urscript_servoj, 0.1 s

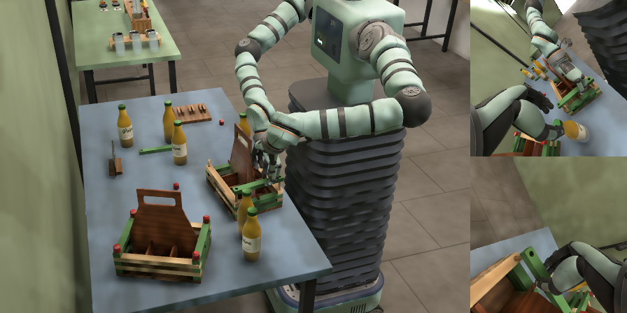R joints 70 -3 -87 66 79 -42 -8, 348 232 115, 23 2 -97, -20 98 -2, 15, tips 14 23 104, 18 51 105, 3 51 106. L joints 31 83 -40 100 137 -69 -45, 402 349 243, 0 0 -100, -27 96 0, 34, tips 13 -16 105, 18 -62 106, 4 -63 106. Torso joints 377. Base. Camera 802 1418 1019, -24 -81 -54, -96 29 -1
servoj([1.2296, -0.0559, -1.5154, 1.1514, 1.3710, -0.7401, -0.1472]) # right
rq_move(208) # right
set_thumb([0.014, 0.023, 0.104]) # right
set_index([0.018, 0.051, 0.105]) # right
set_middle([0.003, 0.051, 0.106]) # right
servoj([0.5402, 1.4568, -0.6917, 1.7509, 2.3856, -1.2085, -0.7794]) # left
rq_move(147) # left
set_thumb([0.013, -0.016, 0.105]) # left
set_index([0.018, -0.062, 0.106]) # left
set_middle([0.004, -0.063, 0.106]) # left
set_torso([0.377])
set_base([0.000, 0.000, 0.0000])

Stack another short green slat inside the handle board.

servoj([1.2106, -0.0715, -1.5218, 1.1179, 1.3693, -0.7237, -0.1767]) # right
rq_move(255) # right
set_thumb([0.015, 0.039, 0.100]) # right
set_index([0.017, 0.040, 0.101]) # right
set_middle([0.004, 0.044, 0.102]) # right
rq_move(146) # left
set_thumb([0.012, -0.016, 0.105]) # left
